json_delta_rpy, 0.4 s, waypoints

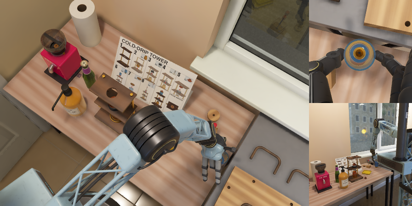R 816 -161 106, 21 -41 -88, -89 -46 0, 60, tips 0 -45 176, 30 116 165, 0 38 178, -30 120 161. Base. Camera 364 -162 1505, 26 27 -93, 77 -64 3

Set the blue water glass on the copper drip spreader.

{"arm": {"position": {"x": -0.3, "y": 0.6, "z": 9.9}, "grip": 0.29, "thumb": {"thumb_x": 0.0, "thumb_y": 13.1, "thumb_z": -2.0}, "index": {"index_x": 0.0, "index_y": -8.3, "index_z": 5.3}, "middle": {"middle_x": 0.0, "middle_y": -18.2, "middle_z": -3.9}, "ring": {"ring_x": 0.0, "ring_y": -13.2, "ring_z": 8.9}}, "base": {"forward": 0.1, "left": 0.0, "turn_left": 0.0}}
